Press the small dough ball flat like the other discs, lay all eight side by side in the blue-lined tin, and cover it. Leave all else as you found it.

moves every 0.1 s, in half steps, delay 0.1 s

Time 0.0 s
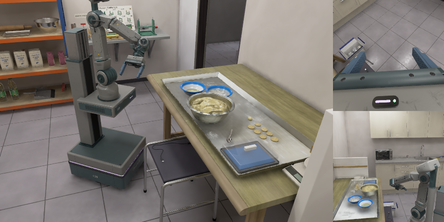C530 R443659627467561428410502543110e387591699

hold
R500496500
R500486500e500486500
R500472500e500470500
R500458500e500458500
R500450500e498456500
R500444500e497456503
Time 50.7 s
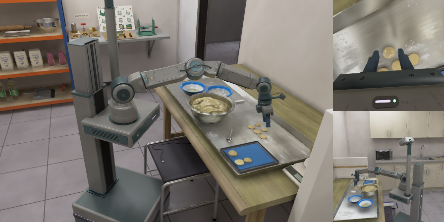C530 R635701557524597499498500400044e536628575

R500534498
R500528500
R500524500
R500514500
hold
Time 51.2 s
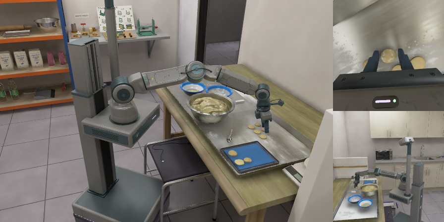C530 R635707557524597499498500400044e536631575

hold
R500504500500500500486
hold
hold
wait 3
R497486497
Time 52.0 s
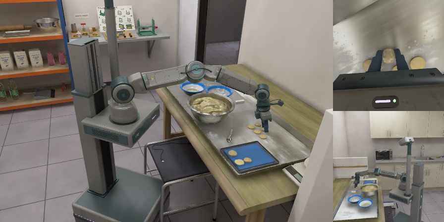C530 R635707557524597499498500400030e536631575

R492466492
R484452483
R473454469e485442499
R455472446e482432494
R439488425e477428489
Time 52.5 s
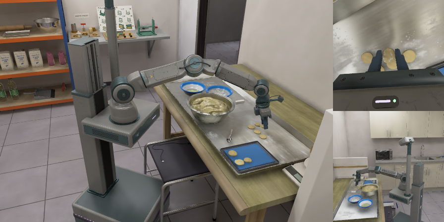C530 R629699551525597500498500400030e533619575

R426498416e476430483
R424502414
R424500414
R425502412
R425500412
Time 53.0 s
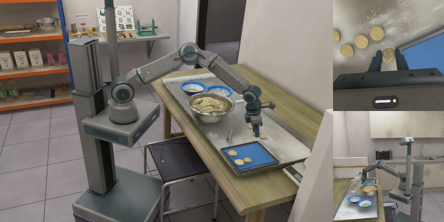C530 R612699532525597500498500400030e528606571

R425502412
R426500416
R429502419
R443502437
R461502455
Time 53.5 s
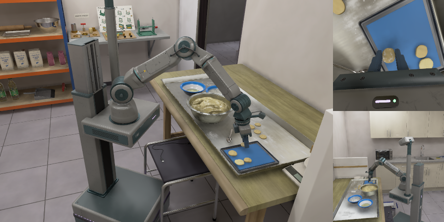C530 R593699509525597500498500400030e522595558

R481500478
hold
hold
hold
hold
R502512502
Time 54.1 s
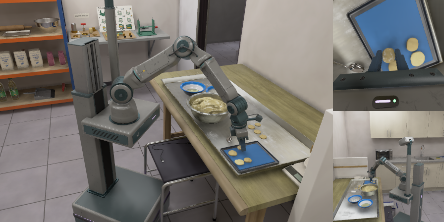C530 R590699507525597500498500400030e521594556

R505524503
R505528503
R502522502498500500512
R500514500
R500506500
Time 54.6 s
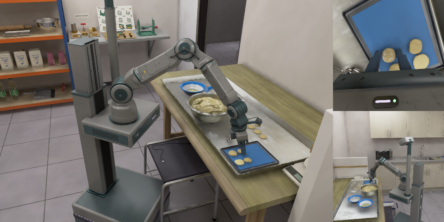C530 R591705507524597499498499400042e523597556

hold
hold
hold
hold
R503480505
R510462516502500500504
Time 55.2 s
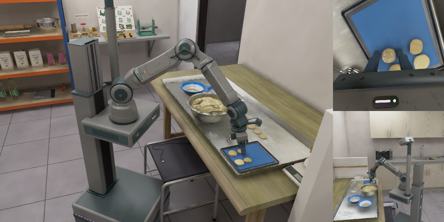C530 R591704507524597499498499400042e523597556

R523458540502496500500
R539472563500492500500
R551488585500488500500
R558496596500484500500
R561500599500484500500
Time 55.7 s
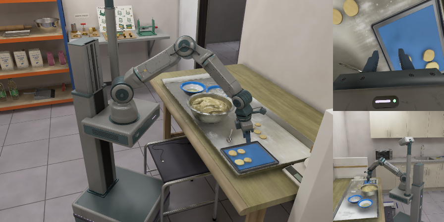C530 R601697524524597502506500400046e523597565

R561500599500484500500
R561500599500484500500
R558500598500484500500
R559500600500486500500
R561498599500486500500
